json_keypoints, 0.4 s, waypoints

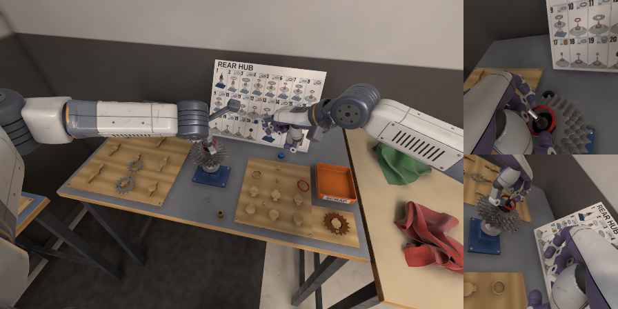R 590 -2 198, 11 18 -98, 48 85 21, 30, tips 16 16 107, 16 78 108, 6 43 74, -10 40 66, -22 39 60. L 591 197 145, 17 -18 -97, -80 -60 -3, 22, tips 16 -21 107, 17 -72 108, 6 -45 65, -10 -42 58, -21 -41 53. Base. Head 13 45. Camera 129 18 596, 68 16 -71, 23 -97 0
{"right": {"points": [577.7, -23.9, 315.1, 578.3, -23.2, 192.6, 602.4, 19.0, 203.0], "thumb": [15.9, 15.8, 107.1], "index": [16.1, 78.0, 108.0], "middle": [6.2, 43.1, 73.7], "ring": [-9.8, 40.5, 66.2], "little": [-21.5, 39.3, 59.5]}, "left": {"points": [570.3, 218.4, 261.5, 574.3, 183.9, 144.7, 608.3, 209.2, 146.1], "thumb": [16.3, -20.9, 106.8], "index": [16.6, -72.0, 107.6], "middle": [6.4, -44.8, 64.8], "ring": [-9.8, -41.9, 58.1], "little": [-21.2, -40.6, 53.0]}, "base": [0.0, 0.0, 0.000], "head": [0.229, 0.792]}

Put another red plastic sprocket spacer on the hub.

{"right": {"points": [577.7, -23.6, 315.6, 577.1, -23.1, 193.1, 601.9, 18.9, 203.3], "thumb": [16.0, 15.7, 107.1], "index": [16.1, 78.1, 108.0], "middle": [6.2, 43.7, 72.9], "ring": [-9.9, 40.5, 66.3], "little": [-21.0, 39.4, 59.0]}, "left": {"points": [553.5, 218.6, 247.7, 578.5, 188.0, 133.5, 600.2, 204.2, 137.2], "thumb": [16.3, -24.0, 105.7], "index": [16.9, -67.9, 106.0], "middle": [6.4, -44.8, 64.3], "ring": [-9.9, -41.9, 58.0], "little": [-20.8, -40.6, 53.2]}, "base": [-0.7, 0.1, 0.000]}
